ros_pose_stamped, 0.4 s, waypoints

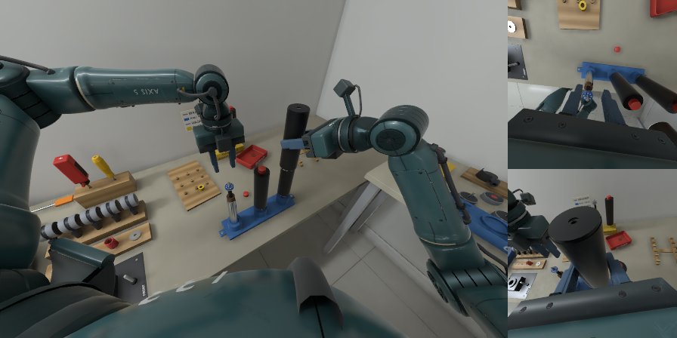R 486 20 358, 47 73 -50, 84 -54 -1, 49. L 425 192 284, 0 0 -100, 64 -77 0, 36. Base. Head 15 43. Camera 109 21 600, 70 19 -69, 26 -97 0
right_pose: {position: {x: 0.4857, y: 0.0196, z: 0.3584}, orientation: {x: -0.762, y: -0.414, z: -0.436, w: 0.240}}
right_gripper: {position: 0.0487}
left_pose: {position: {x: 0.4253, y: 0.1919, z: 0.2844}, orientation: {x: -0.941, y: -0.339, z: 0.000, w: 0.000}}
left_gripper: {position: 0.0360}
base: {forward: 0.0000, left: 0.0000, turn_left: 0.000}
head: {pan: 0.263, tilt: 0.758}

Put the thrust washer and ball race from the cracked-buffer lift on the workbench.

right_pose: {position: {x: 0.4853, y: 0.0195, z: 0.3598}, orientation: {x: -0.761, y: -0.414, z: -0.437, w: 0.241}}
right_gripper: {position: 0.0389}
left_pose: {position: {x: 0.3951, y: 0.1720, z: 0.2843}, orientation: {x: -0.921, y: -0.389, z: 0.002, w: 0.002}}
head: {pan: 0.261, tilt: 0.757}
